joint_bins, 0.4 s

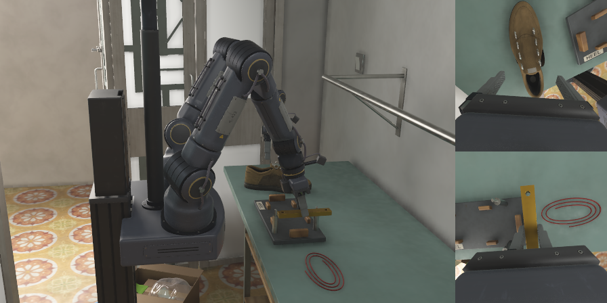R joints -24 29 -6 123 -50 28 62, 411 -110 909, 26 0 -97, 0 -100 0, 26. L joints -2 33 -41 92 9 56 109, 440 410 925, -2 -9 -100, -55 -83 9, 110. Torso joints 522. Base. Camera -24 -1472 1535, 14 94 -30, 99 -15 0

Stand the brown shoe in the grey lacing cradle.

128 128 128 128 128 128 128 39 106 131 110 141 128 109 177 255 128 128 128 128
